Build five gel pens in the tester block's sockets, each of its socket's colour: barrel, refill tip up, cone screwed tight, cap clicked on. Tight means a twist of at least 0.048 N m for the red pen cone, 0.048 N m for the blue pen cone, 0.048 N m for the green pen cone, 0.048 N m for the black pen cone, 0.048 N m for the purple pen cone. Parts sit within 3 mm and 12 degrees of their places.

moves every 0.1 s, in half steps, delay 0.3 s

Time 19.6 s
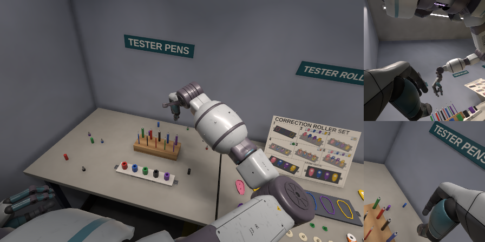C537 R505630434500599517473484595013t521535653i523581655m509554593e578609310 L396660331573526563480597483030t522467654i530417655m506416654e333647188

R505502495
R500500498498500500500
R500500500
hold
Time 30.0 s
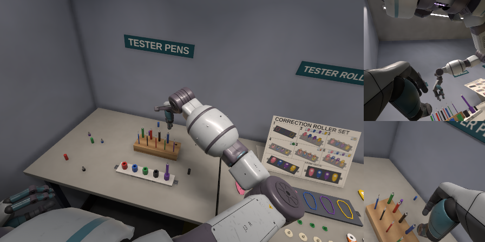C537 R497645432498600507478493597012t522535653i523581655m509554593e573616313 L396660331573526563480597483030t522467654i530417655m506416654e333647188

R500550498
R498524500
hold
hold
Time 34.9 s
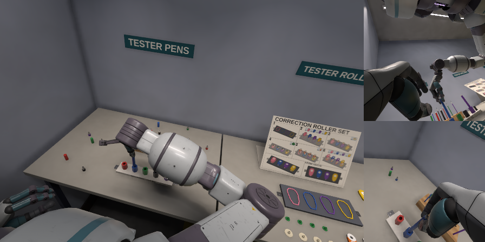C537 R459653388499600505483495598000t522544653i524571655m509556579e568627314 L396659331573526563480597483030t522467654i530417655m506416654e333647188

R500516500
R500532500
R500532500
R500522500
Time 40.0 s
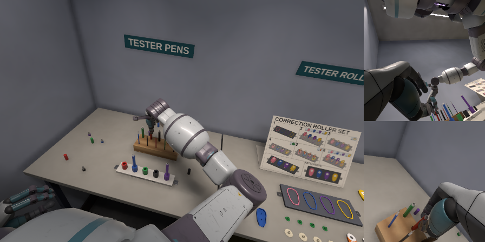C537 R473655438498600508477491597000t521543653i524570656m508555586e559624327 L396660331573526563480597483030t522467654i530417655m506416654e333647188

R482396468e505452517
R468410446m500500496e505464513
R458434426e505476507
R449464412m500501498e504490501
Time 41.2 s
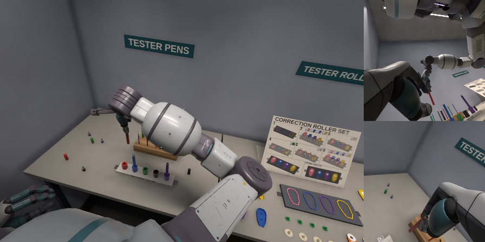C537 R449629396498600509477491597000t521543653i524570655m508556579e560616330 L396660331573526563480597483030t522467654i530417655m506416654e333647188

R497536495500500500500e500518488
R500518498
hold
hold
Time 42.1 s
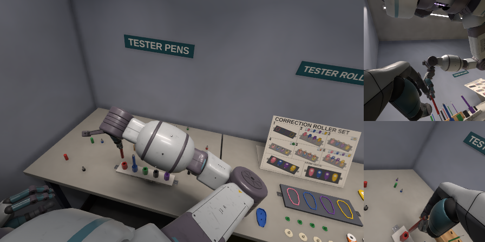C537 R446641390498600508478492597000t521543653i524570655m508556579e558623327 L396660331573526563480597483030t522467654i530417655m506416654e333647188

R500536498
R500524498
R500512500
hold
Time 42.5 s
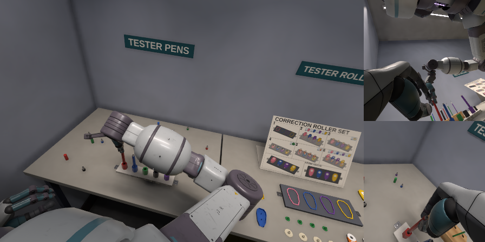C537 R446651392499600504482496598000t521543653i524570655m508556579e557628325 L396660331573526563480597483030t522467654i530417655m506416654e333647188

hold
hold
R500516500
R500530500e504510491
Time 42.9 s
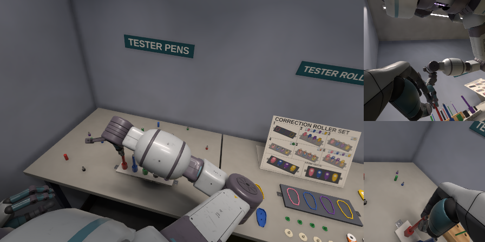C537 R446654392499600504482496598000t521543653i524570655m508556579e557629325 L396660331573526563480597483030t522467654i530417655m506416654e333647188

R500532498e504510491
R500524498e502508492
R500514500
hold
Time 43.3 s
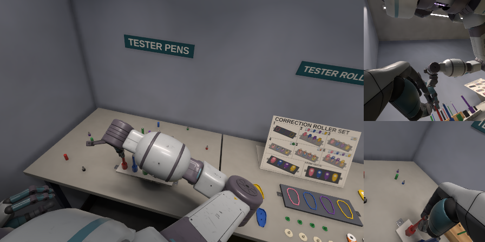C537 R446658392499600504482496598000t521543653i524570655m508556579e558631323 L396660331573526563480597483030t522467654i530417655m506416654e333647188

hold
Rt502506498i501495498
Rt500502500i500498500
Rt500499500i500501500
hold
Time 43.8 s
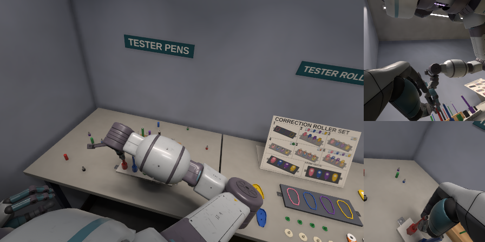C537 R446660392499600504482496598000t521543653i524570655m508556579e558631323 L396660331573526563480597483030t522467654i530417655m506416654e333647188

Rt500499500
R500496500t500499500i500501500
R500474502t500497500i499503500
R501446506t501493499i499508499m500499503
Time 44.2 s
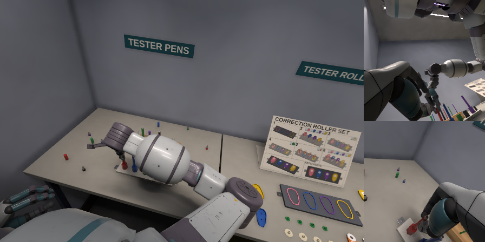C537 R446660392499600504482496598002t521541654i524572655m508556579e558631323 L396660331573526563480597483030t522467654i530417655m506416654e333647188

R506420522t501493500i499509500m500497505
R512408541t500496500i499507500m500499509e499446535
R522422572502498500500m500501506e502446531
R529446596m500500504e499460524
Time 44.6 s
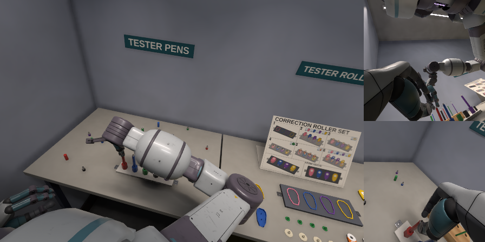C537 R447650394499600505482495598010t522536653i523578655m508554582e557627326 L396660331573526563480597483030t522467654i530417655m506416654e333647188

R533474607502496500500m500500503e494476519
R533486615504496501500m500500503e492482519
R533504615504498501500m500500503e488490518
R532514609504498501500m500500503e484496517
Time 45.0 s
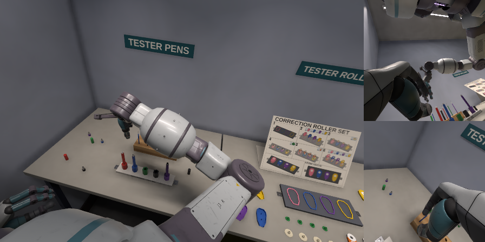C537 R452636413499600506480494598013t521534653i523582655m509554588e557617333 L396659331573526563480597483030t522467654i530417655m506416654e333647188

R528540592504498501500e484510507
R521572568504498501500m500501502e486528499
R513594537e490542488
R505600513e494548480
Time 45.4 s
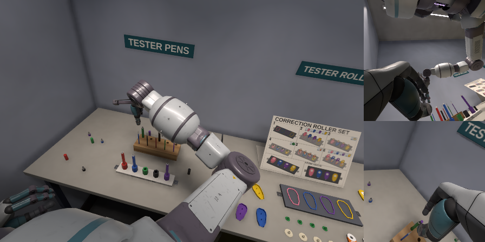C537 R459640436498600506478493597013t521534653i523582655m509554592e553616336 L396660331573526563480597483030t522467654i530417655m506416654e333647188

R500580502e496538481
R500556498
R500528498
hold
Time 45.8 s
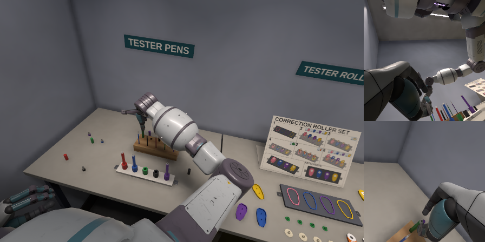C537 R461658441498600507477492597013t521534653i523582655m509555593e551624334 L396660331573526563480597483030t522467654i530417655m506416654e333647188

hold
hold
Rt500503500i500497500
Rt500506500i501494500
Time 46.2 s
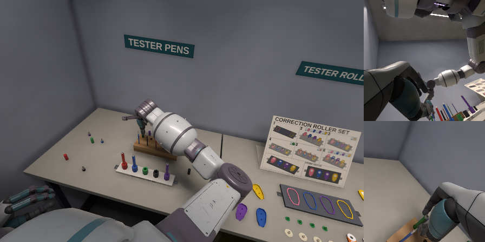C537 R461662441498600508477492597013t521534653i523582655m509555593e551626333 L396660331573526563480597483030t522467654i530417655m506416654e333647188

hold
Rt500505500i501494500
Rt500505500i501494500
Rt500505500i500494500
Rt500505500i501494500
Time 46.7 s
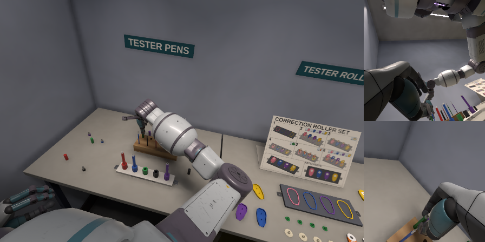C537 R461662441498600508477492597005t521540653i524576655m509555593e551626333 L396660331573526563480597483030t522467654i530417655m506416654e333647188

Rt500502499i500497499
Rt501505498i501494498m500500497
Rt501507497i501493497m500499496
R500496500
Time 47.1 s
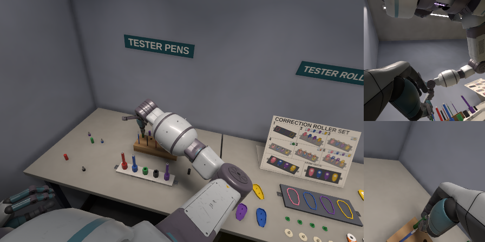C537 R461662441498600508477492597000t521543654i524572656m509555593e551626333 L396660331573526563480597483030t522467654i530417655m506416654e333647188

R500478500t501509498i501493498m500500496
R500452500m500500496
R500424500t501508498m500500496
R501402496m500500496e508452520
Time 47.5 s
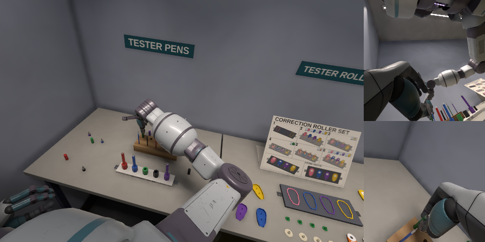C537 R461661441498600508477492597000t521543653i524571655m509554589e551626333 L396660331573526563480597483030t522467654i530417655m506416654e333647188

R503392484e515446515
R509394467i501492497m500500496e521450506
R515412440e531462486
R519434416m500500497e543474470
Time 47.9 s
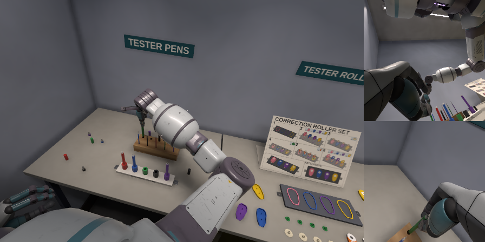C537 R461643440498600509477491597000t521544653i524571655m509554584e553617336 L396660331573526563480597483030t522467654i530417655m506416654e333647188

R523464401e551488453
R525492391m500501498e555500442
R525506389e555504434
R525518389e553508431
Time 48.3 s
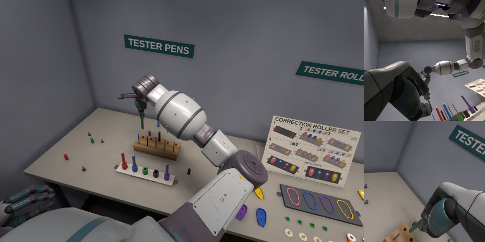C537 R464626426498600509477491597000t521544653i524571655m509554580e562611330 L396660331573526563480597483030t522467654i530417655m506416654e333647188

R523518388e550504429
R522524392e546506426
R519536416e537510432
R512556441e526520444
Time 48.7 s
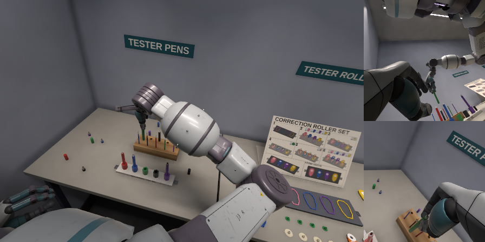C537 R470628401498600509477491597000t521544653i524571655m509555579e574612315 L396660331573526563480597483030t522467654i530417655m506416654e333647188

R507558469
R502548490
R500528500
hold
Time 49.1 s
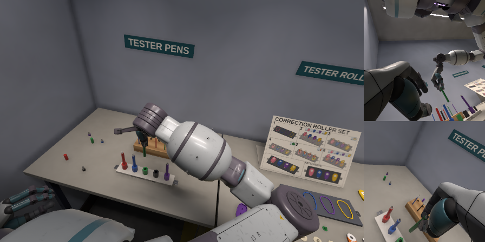C537 R473637385498600509477491597000t521544653i524571655m509555579e580616303 L396660331573526563480597483030t522467654i530417655m506416654e333647188

hold
hold
R498520502498504500500
R497540504494508499500
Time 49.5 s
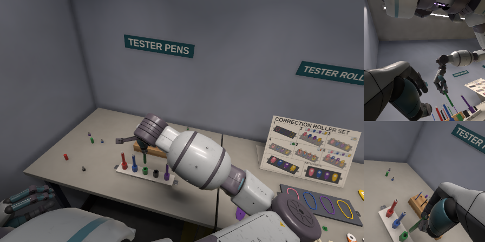C537 R473641385498600508477492597000t521544653i524571655m509555579e580617301 L396660331573526563480597483030t522467654i530417655m506416654e333647188

R498548502
R498544500
R500536498
R500524498
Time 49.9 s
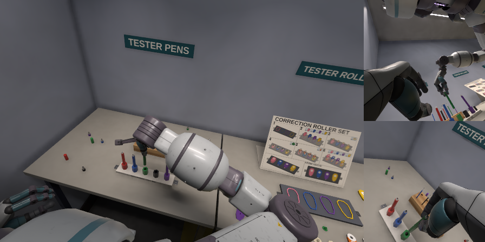C537 R473647385498600506481494598000t521544653i524571655m509555579e578621302 L396660331573526563480597483030t522467654i530417655m506416654e333647188

R502512500
Re502494500
hold
hold
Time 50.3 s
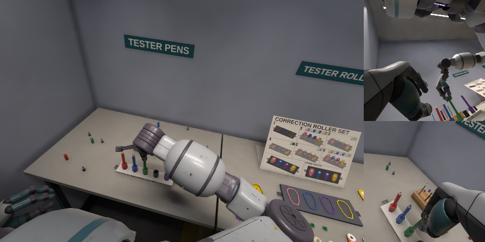C537 R473654385499600506481494598000t521544653i524571655m509555579e578623300 L396659331573526563480597483030t522467654i530417655m506416654e333647188

R498514500
R498530500
R500532500
R502524500
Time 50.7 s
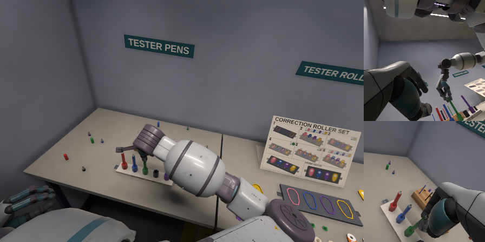C537 R473654385499600506481494598000t521544653i524571655m509555579e578623300 L396660331573526563480597483030t522467654i530417655m506416654e333647188

R500512500
hold
hold
hold
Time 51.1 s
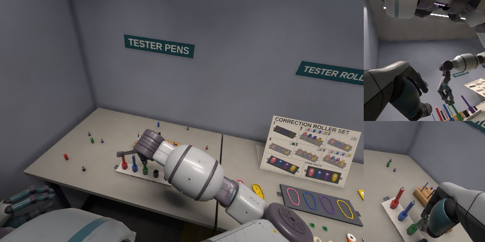C537 R473660385499600505481495598000t521544653i524571655m509555579e577626298 L396660331573526563480597483030t522467654i530417655m506416654e333647188

Rt500504499i500496499
Rt501500500i500499500
Rt500499500i500501500
hold
Rt500499500i500501500
R500496500t500499500i500501500
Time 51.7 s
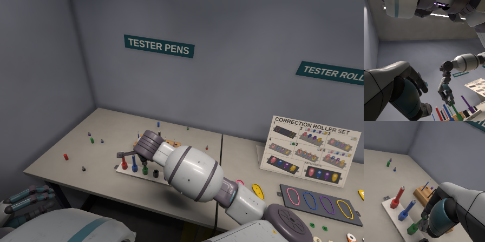C537 R473660385499600506481494598000t521543653i524572655m509555579e577626298 L396660331573526563480597483030t522467654i530417655m506416654e333647188

R502478500t500495500i499505500m500500501
R501454504t500492500i499508500m500498504
R503426515t500494500m500499509
R508412530m500499509e500456537
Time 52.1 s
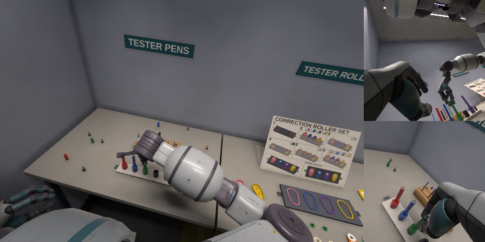C537 R473660385499600505481494598003t521541653i524573655m509555579e578625298 L396660331573526563480597483030t522467654i530417655m506416654e333647188

R515418556500498500500m500500503e497454542
R518434579i500501500m500500503e491464543
R521456594502498500500m500500503e483478541
R524474603m500501504e482486539
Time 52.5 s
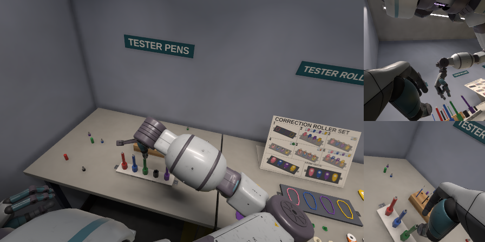C537 R474643389499600506481494598012t521535653i523581655m509554588e578617306 L396659331573526563480597483030t522467654i530417655m506416654e333647188

R525488605502498500500m500500503e480494539
R527494606m500501502e478496538
R526510599504498501500e477502534
R522534590e476512528
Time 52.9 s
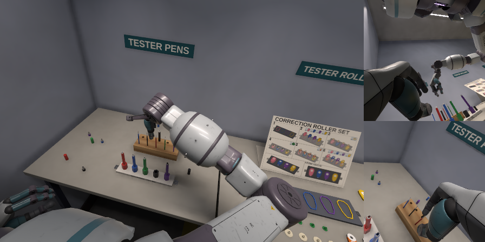C537 R479635410498600506479494598013t521534653i523582655m509554591e573613315 L396660331573526563480597483030t522467654i530417655m506416654e333647188

R518564569e479526514
R511586545504500499500e482536500
R506598522e488542487
R501592506
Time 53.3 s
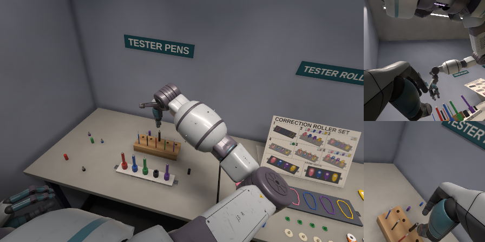C537 R484638431497600507478493597013t521534653i523582655m509555593e568615322 L396660331573526563480597483030t522467654i530417655m506416654e333647188

R500572498
R498546498
R500522498
hold
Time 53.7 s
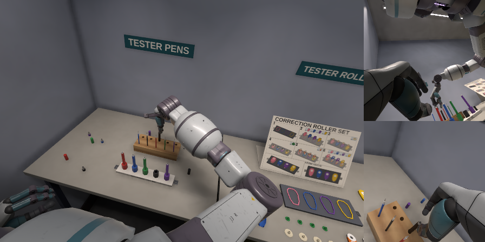C537 R485658436498600508478492597013t521534653i523582655m509555593e566623319 L396660331573526563480597483030t522467654i530417655m506416654e333647188

hold
hold
Rt500502500i500497500
Rt500506500i500494500
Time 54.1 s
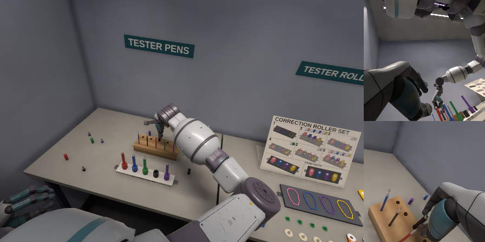C537 R485662436498600508478491597013t521534653i523582655m509555593e566624318 L396660331573526563480597483030t522467654i530417655m506416654e333647188

Ri500494500
Rt500505500i501494500
Rt500505500i501494500
Rt500505500i501494500
Rt500505500i501494500
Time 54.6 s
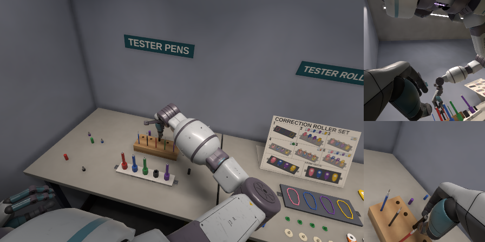C537 R485662436498600508478491597004t521540653i524575655m509555593e566624318 L396660331573526563480597483030t522467654i530417655m506416654e333647188

Rt500502499i500497499
Rt501505498i501494497m500500498
Rt501507497i501492497m500499496
R500496500i501493498
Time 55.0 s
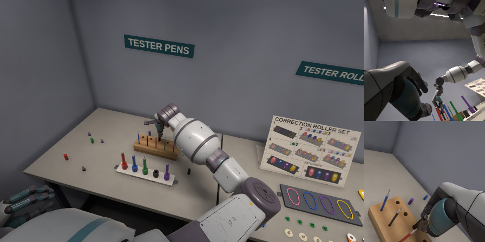C537 R485662436498600509478491597000t521543654i524571656m509555593e566624318 L396660331573526563480597483030t522467654i530417655m506416654e333647188

R500478500t501508498i501493498m500500496
R500454500m500500496
R500424500m500500496
R498404498m500500496e508452520
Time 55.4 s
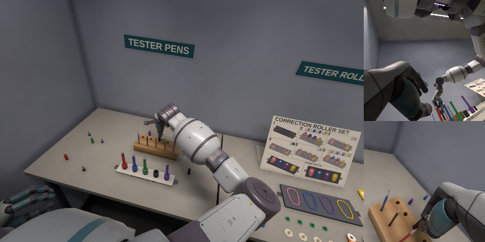C537 R485660436498600508478491597000t521543653i524571655m509554588e566624318 L396660331573526563480597483030t522467654i530417655m506416654e333647188

R500390490
R501390476m500500496
R502402451
R503420427m500501497
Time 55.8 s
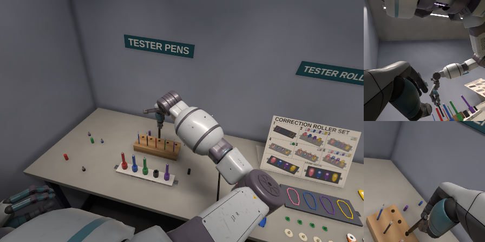C537 R485640435498600509478491597000t521543653i524570655m509554583e568615322 L396660331573526563480597483030t522467654i530417655m506416654e333647188

R505448405e540472457
R504478393e545482442
R503504388e542496433
R503522388e542502427
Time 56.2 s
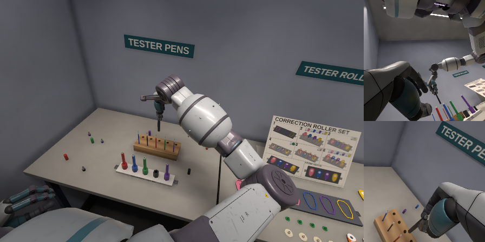C537 R486623420498600509478491597000t521543653i524570655m509555580e574608316 L396660331573526563480597483030t522467654i530417655m506416654e333647189

R503530388
R504536393
R502552413
R500566439
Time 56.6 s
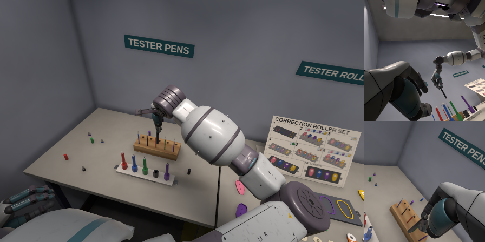C537 R486626395498600509478490597000t521543653i524570655m509555580e583607301 L396660331573526563480597483030t522467654i530417655m506416654e333647189

R500564469
R500550492
R500528500
R500508500
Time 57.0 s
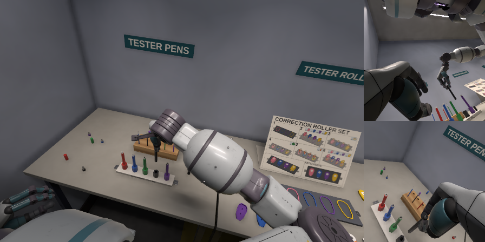C537 R487638381498600509478491597000t521543653i524570655m509555580e587611288 L396659331573526563480597483030t522467654i530417655m506416654e333647188

hold
hold
R500520502498504500500
R497540504498508500500e493514505
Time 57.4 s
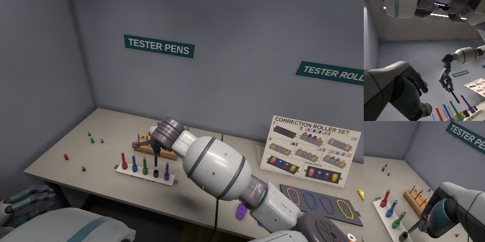C537 R486641381498600508478491597000t521543653i524570655m509555580e587612287 L396660331573526563480597483030t522467654i530417655m506416654e333647188

R498548502
R500544500
R500536498
R500524500
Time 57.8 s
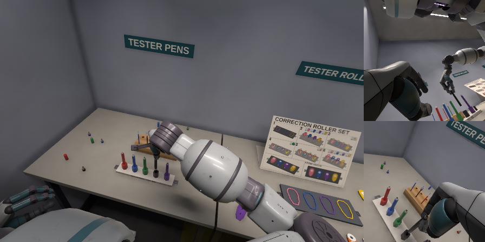C537 R486648382498600507481492598000t521543653i524570655m509555580e586615287 L396660331573526563480597483030t522467654i530417655m506416654e333647188

R500512500
hold
hold
hold
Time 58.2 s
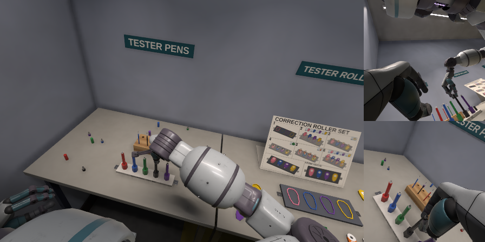C537 R486654382498600508481492598000t521543653i524570655m509555580e586617285 L396660331573526563480597483030t522467654i530417655m506416654e333647188

R500514500
R500530500
R500532500
R500522500
R500512500
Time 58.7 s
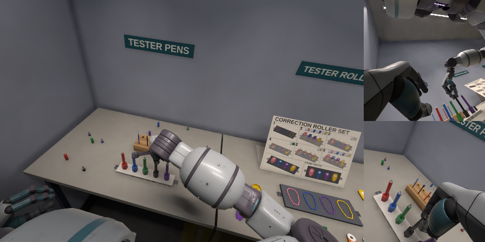C537 R486656381498600507481492598000t521543653i524570655m509555580e586619285 L396660331573526563480597483030t522467654i530417655m506416654e333647188

R500504500
hold
hold
Rt501504499i501496499
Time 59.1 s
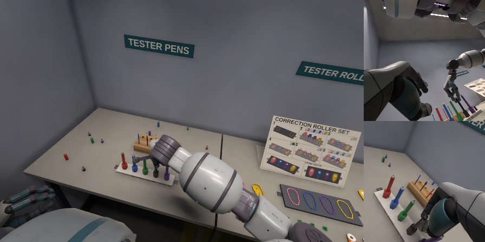C537 R486660382498600508481492598000t521543653i524570655m509555580e585620284 L396660331573526563480597483030t522467654i530417655m506416654e333647188

Rt500501500i500499500
Rt500499500i500501500
hold
Rt500499500i500501500
R500496500t500501500i500499500
R500476502t500497500i499503500
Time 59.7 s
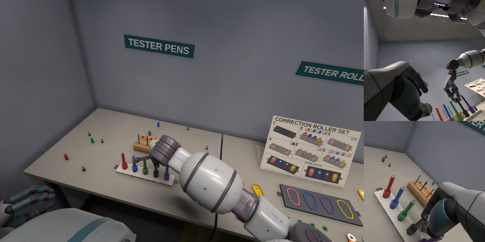C537 R486660381498600508481492598002t521542653i524572655m509555580e585620284 L396660331573526563480597483030t522467654i530417655m506416654e333647188

R501452504t500495500i499506500m500500502
R503424515m500499506e502466529
R506408530t501498500m500499505e502458541
R511408555500498500500m500497506
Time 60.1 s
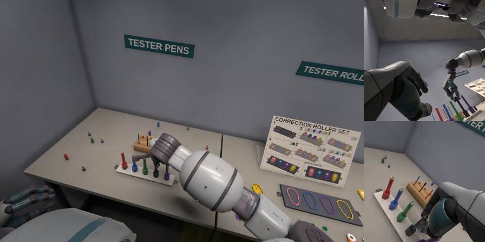C537 R486655382498600508481492598005t521539653i524575655m509555580e586618285 L396660331573526563480597483030t522467654i530417655m506416654e333647188

R515424577t500501500m500498505
R520444592500496500500m500499504
R522464601m500500503
R520492598m500501502e478496548
